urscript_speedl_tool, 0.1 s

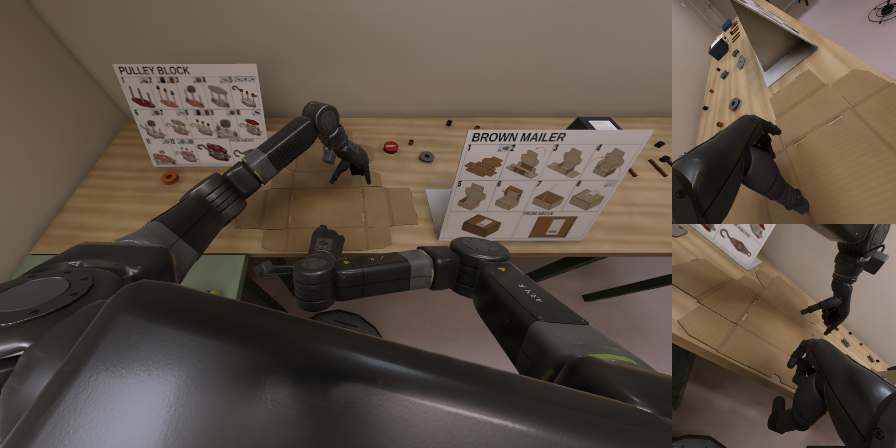R -36 551 231, 2 99 12, 10 -12 99, 29, tips 16 17 107, 16 78 108, 6 44 75, -10 40 66, -22 39 60. L 47 537 469, -11 99 -2, -99 -11 -6, 72, tips 15 12 123, 15 -105 124, 6 -44 74, -10 -40 66, -21 -39 59. Base. Head 14 59. Camera 595, 0 86 50, 100 0 0

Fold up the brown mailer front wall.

speedl(in_tool([0.000, 0.000, 0.000, 0.00, 0.00, 0.00]), a=5) # right
rq_move(178) # right
set_thumb([0.000, 0.000, 0.000]) # right
set_index([0.000, 0.000, 0.000]) # right
set_middle([0.000, 0.000, 0.000]) # right
set_ring([0.000, 0.000, 0.000]) # right
set_little([0.000, 0.000, 0.000]) # right
speedl(in_tool([-0.029, -0.185, 0.046, -0.13, 0.05, -0.33]), a=5) # left
rq_move(64) # left
set_thumb([0.000, 0.000, 0.000]) # left
set_index([0.000, 0.000, 0.000]) # left
set_middle([0.000, 0.000, 0.000]) # left
set_ring([0.000, 0.000, 0.000]) # left
set_little([0.000, 0.000, 0.000]) # left
set_base([0.000, 0.000, 0.00])
set_head([0.00, 0.00])
